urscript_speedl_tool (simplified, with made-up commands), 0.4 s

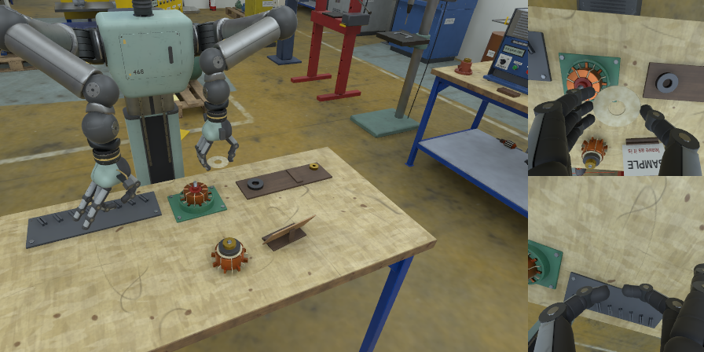R -355 615 714, -1 100 0, -62 0 -78, 15, tips 0 -17 129, 23 103 129, 0 15 130, -23 103 129. L -120 613 952, -1 100 -1, 90 2 43, 67, tips 0 44 145, 23 -38 147, 0 -41 147, -23 -39 147. Base. Camera 771, 3 57 82, 100 -5 0

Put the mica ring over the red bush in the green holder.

right: speedl(in_tool([-0.001, 0.002, 0.000, 0.00, 0.00, 0.00]), a=5)
right: rq_move(224)
right: set_thumb([0.000, 0.000, 0.000])
right: set_index([0.000, 0.000, 0.000])
right: set_middle([0.000, 0.000, 0.000])
right: set_ring([0.000, 0.000, 0.000])
left: speedl(in_tool([-0.004, -0.173, 0.082, 0.01, 0.00, 0.00]), a=5)
left: rq_move(149)
left: set_thumb([0.000, 0.000, 0.000])
left: set_index([0.000, 0.000, 0.000])
left: set_middle([0.000, 0.000, 0.000])
left: set_ring([0.000, 0.000, 0.000])
set_base([0.000, 0.000, 0.000])
